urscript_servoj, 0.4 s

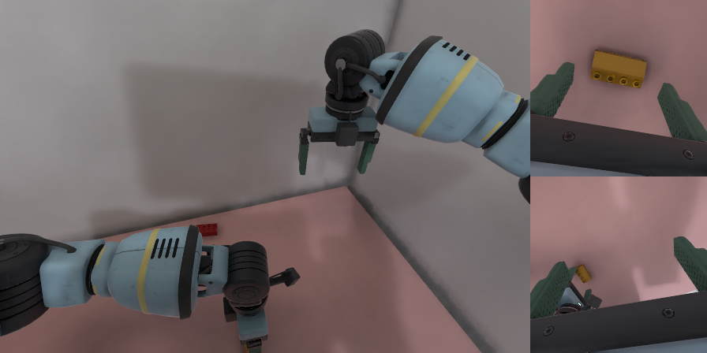R joints 113 23 -78 72 -93 102 -132, 588 -153 315, 0 0 -100, 0 -100 0, 110. L joints 90 17 -98 101 67 -81 7, 394 18 56, 0 0 -100, -99 -16 0, 90. Torso joints 449. Base. Camera 174 -3 634, 77 -3 -63, -3 -100 0
servoj([1.9691, 0.4091, -1.3654, 1.2535, -1.6146, 1.7855, -2.2989]) # right
rq_move(0) # right
servoj([1.5773, 0.2905, -1.7077, 1.7646, 1.1711, -1.4088, 0.1236]) # left
rq_move(47) # left
set_torso([0.449])
set_base([0.000, 0.000, 0.0000])

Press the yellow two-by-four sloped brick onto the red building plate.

servoj([1.5404, 0.2819, -1.7239, 1.7157, 1.1552, -1.3773, 0.0871]) # left
